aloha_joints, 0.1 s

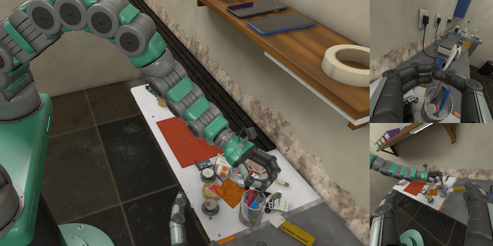R joints 37 11 24 21 27 29 -12, 542 -476 302, 59 75 -30, 69 -66 -28, 126, tips 0 -75 146, 12 74 147, -12 74 147. L joints -28 19 2 23 -44 -15 120, 747 -309 149, 52 -81 -27, -81 -57 14, 0, tips 0 10 129, 12 -6 130, -12 -6 130. Camera 432 -730 761, 16 74 -65, 98 -22 0
[-0.495, 0.323, 0.037, 0.397, -0.768, -0.268, 2.094, 0.00, 0.000, 0.010, 0.129, 0.012, -0.006, 0.130, -0.012, -0.006, 0.130, 0.652, 0.199, 0.419, 0.359, 0.478, 0.503, -0.208, 1.00, 0.000, -0.075, 0.146, 0.012, 0.074, 0.147, -0.012, 0.074, 0.147]

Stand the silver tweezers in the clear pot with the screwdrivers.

[-0.496, 0.331, 0.040, 0.404, -0.741, -0.282, 2.047, 0.00, 0.000, 0.006, 0.126, 0.012, -0.003, 0.128, -0.012, -0.002, 0.128, 0.652, 0.199, 0.419, 0.358, 0.478, 0.503, -0.208, 1.00, 0.000, -0.075, 0.146, 0.012, 0.074, 0.147, -0.012, 0.074, 0.147]
